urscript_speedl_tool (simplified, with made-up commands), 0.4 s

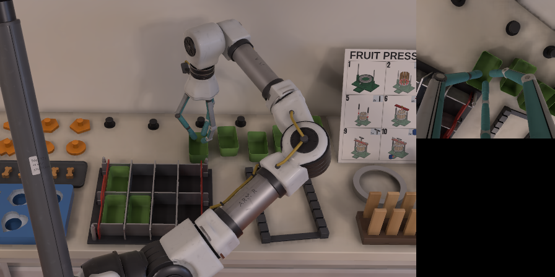R 10 1079 1210, 0 100 0, 100 0 3, 17, tips 0 -15 199, 13 7 200, -13 7 199. Base. Camera 1980, 2 67 74, 100 -3 0

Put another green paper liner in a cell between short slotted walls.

speedl(in_tool([-0.003, -0.003, 0.043, 0.02, 0.00, 0.02]), a=5)
rq_move(230)
set_thumb([0.000, 0.000, 0.000])
set_index([0.000, 0.000, 0.000])
set_middle([0.000, 0.000, 0.000])
set_base([0.000, 0.000, 0.000])
